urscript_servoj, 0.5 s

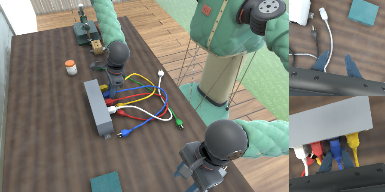R joints 98 17 -103 94 82 -78 89, 820 87 50, 24 -5 -97, -19 -98 1, 25. L joints 62 67 -47 94 76 -87 10, 830 578 127, 33 -7 -94, -19 -98 0, 46. Torso joints 551. Camera 1037 682 712, -37 -56 -74, -84 54 1
servoj([1.7161, 0.3047, -1.7955, 1.6334, 1.4367, -1.3700, 1.5464]) # right
rq_move(198) # right
servoj([1.0845, 1.1680, -0.8259, 1.6398, 1.3317, -1.5236, 0.1788]) # left
rq_move(148) # left
set_torso([0.551])

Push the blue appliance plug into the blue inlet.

servoj([1.7107, 0.3027, -1.7922, 1.6050, 1.4374, -1.3683, 1.5208]) # right
rq_move(221) # right
